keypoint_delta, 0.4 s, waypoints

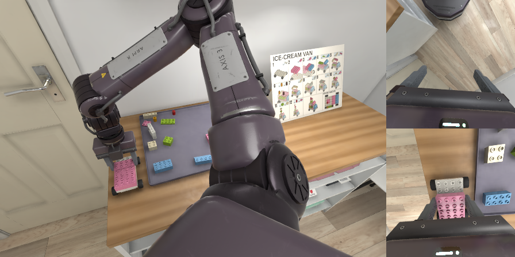R -230 493 352, -1 100 0, 95 1 31, 62. L -441 406 41, 0 100 0, -45 0 -89, 110. Base. Head -63 43. Camera 546, 0 68 73, 100 0 0

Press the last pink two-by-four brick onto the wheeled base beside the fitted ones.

R502515498510500503492499497 L499501500 B500500500
